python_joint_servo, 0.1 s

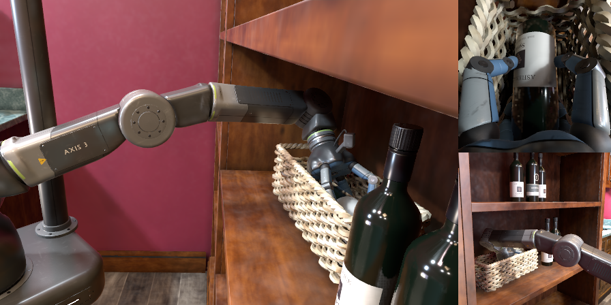R joints -65 62 -5 33 137 -90 56, 479 502 973, 63 -39 -67, -78 -27 -57, 75, tips 0 -45 146, 48 2 146, 1 46 146, -44 0 146. Camera 675 -79 1287, -62 71 -33, 74 67 5
arm.servo_j([-1.132, 1.078, -0.086, 0.576, 2.387, -1.564, 0.984])
arm.gripper.move(0.075)
arm.move_thumb(0.000, -0.045, 0.146)
arm.move_index(0.048, 0.002, 0.146)
arm.move_middle(0.001, 0.046, 0.146)
arm.move_ring(-0.044, 0.000, 0.146)

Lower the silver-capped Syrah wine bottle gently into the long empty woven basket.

arm.servo_j([-1.131, 1.072, -0.080, 0.598, 2.387, -1.551, 0.998])
arm.gripper.move(0.060)
arm.move_thumb(0.000, -0.014, 0.134)
arm.move_index(0.005, -0.021, 0.127)
arm.move_middle(-0.014, -0.002, 0.122)
arm.move_ring(0.003, 0.020, 0.120)
